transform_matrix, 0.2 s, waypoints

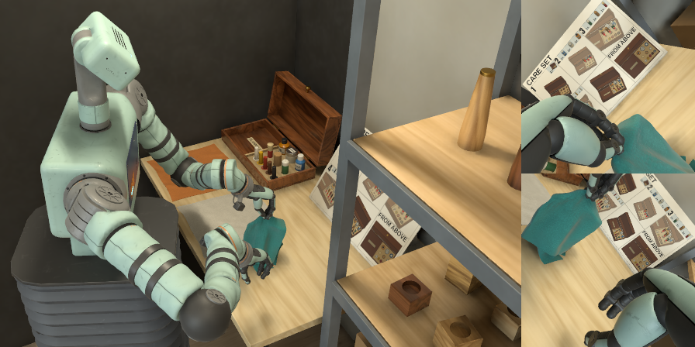R 366 -107 141, 0 0 -100, 82 57 0, 26, tips 13 20 104, 18 59 105, 3 59 105. L 406 94 170, 8 3 -100, -92 -39 -8, 0, tips 15 -39 103, 21 -43 104, 5 -41 105. Base. Camera 313 -1149 1218, 5 81 -59, 100 -6 0
right matrix: -0.570 0.822 -0.003 0.366 0.822 0.570 -0.001 -0.107 0.001 -0.003 -1.000 0.141; gripper: 0.026; thumb: 0.013 0.020 0.104; index: 0.018 0.059 0.105; middle: 0.003 0.059 0.105
left matrix: 0.393 -0.917 0.075 0.406 -0.920 -0.392 0.031 0.094 0.001 -0.081 -0.997 0.170; gripper: 0.000; thumb: 0.015 -0.039 0.103; index: 0.021 -0.043 0.104; middle: 0.005 -0.041 0.105
base: 0.000 0.000 0.000

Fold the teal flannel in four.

left matrix: 0.393 -0.916 0.076 0.406 -0.920 -0.392 0.032 0.094 0.001 -0.082 -0.997 0.170; thumb: 0.016 -0.061 0.091; index: 0.017 -0.031 0.098; middle: 0.004 -0.032 0.100
